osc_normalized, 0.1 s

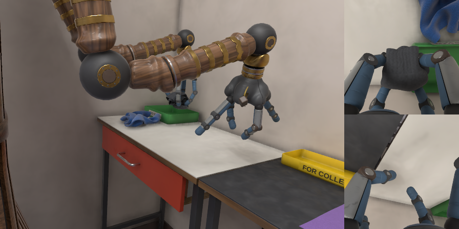R 598 -297 904, 17 24 -95, 17 95 27, 42, tips 0 -30 178, 146 0 158, 0 31 179, -146 0 157. L 691 139 919, -1 -1 -100, -68 73 0, 49, tips 0 39 179, 29 0 179, 0 -29 179, -31 0 179. Base. Camera -59 -829 1096, 58 79 -19, 81 -58 8

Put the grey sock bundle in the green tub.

[0.000, 0.000, 0.000, 0.000, 0.000, 0.000, 0.57, 0.000, 0.000, 0.000, 0.000, 0.000, 0.000, 0.000, 0.000, 0.000, 0.000, 0.000, 0.000, 0.051, 0.144, -0.012, -0.005, -0.005, 0.008, 0.51, 0.000, 0.000, 0.000, 0.000, 0.000, 0.000, 0.000, 0.000, 0.000, 0.000, 0.000, 0.000, 0.000, 0.000, 0.000]
